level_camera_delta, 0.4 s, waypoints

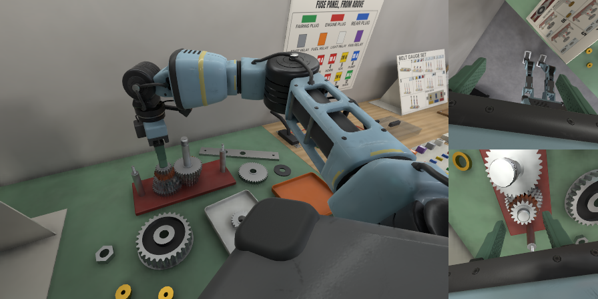R -177 354 463, 0 100 1, 40 1 -91, 58. L -415 95 -106, 0 100 0, 59 0 81, 110. Base. Head -54 36. Camera 494, 0 58 81, 100 0 0

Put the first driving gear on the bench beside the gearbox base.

R500536500500501500500 L500500500 B500500500 E500500
